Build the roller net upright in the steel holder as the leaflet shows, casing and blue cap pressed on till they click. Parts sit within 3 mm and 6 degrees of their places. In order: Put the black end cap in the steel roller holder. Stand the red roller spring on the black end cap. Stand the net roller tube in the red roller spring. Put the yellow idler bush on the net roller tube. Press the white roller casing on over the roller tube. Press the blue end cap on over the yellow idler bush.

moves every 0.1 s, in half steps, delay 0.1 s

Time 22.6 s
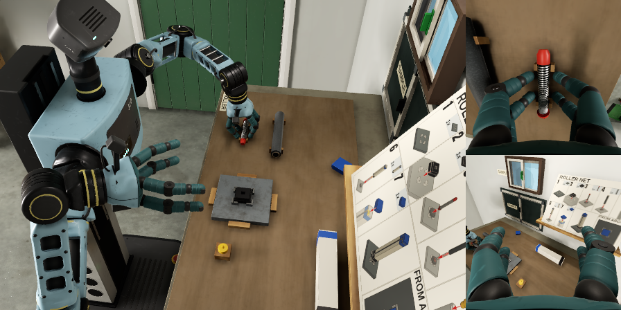C546 R473640373591519536538488409112t519434631i519566631m481566631r481434631e414703335 L504744513516599497402516515027t519522631i519479631m481479631r481522631e449696576

Lt500494500i500505500m500505500
Lt500494500i500505500m500505500r500495500
Lt500494500i500505500m500505500r500495500
Lt500499499i500502500m500505500r500495500
Lt500495498i500505498m500505498r500495498
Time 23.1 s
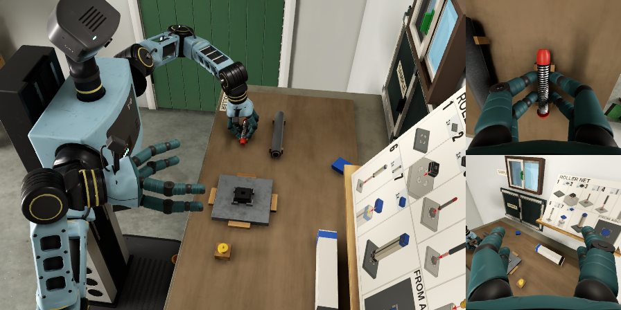C546 R473640373591519536538488409112t519434631i519566631m481566631r481434631e414703335 L504744513516599497402516515015t519515632i519484631m481484631r481516631e449696576

Lt500490495i500514494m500514494r500487494
Lt500484493i500522489m500521489r500480490
Lt500484493i500523489m500522489r500478489
L498496501r500479490
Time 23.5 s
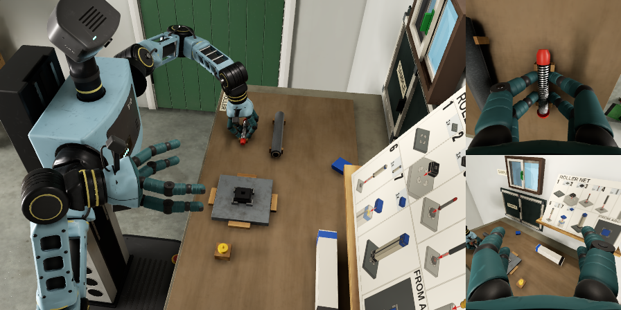C546 R473640373591519536538488409112t519434631i519566631m481566631r481434631e414703335 L504744513516599497402516515012t519514631i519485631m481486631r481514631e449696576

L498480501i500522490
L499462498
L501448491497500499500
L504442480492498500500
